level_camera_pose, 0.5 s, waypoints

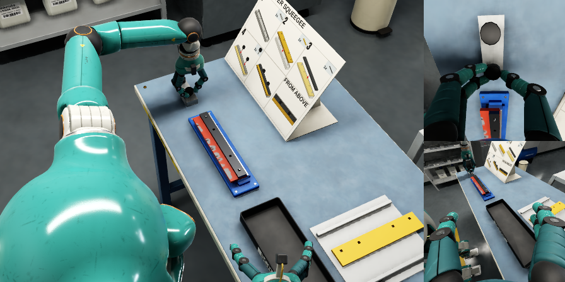R 125 877 434, 4 45 89, 100 -2 -4, 126, tips 0 -75 146, 12 74 147, -12 74 147. L -64 1070 1089, -2 100 0, 93 1 36, 19, tips 0 18 145, 12 -20 146, -12 -15 147. Base. Camera 1120, 0 77 63, 100 -1 0
R531719359504545589600498496126t500500500i500500500m500500500 L484768522498600500593501536019t500500500i500500500m500500500 B500500500

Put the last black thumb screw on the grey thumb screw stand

L484768522499600501593500536044t500513500i500488500m500485500
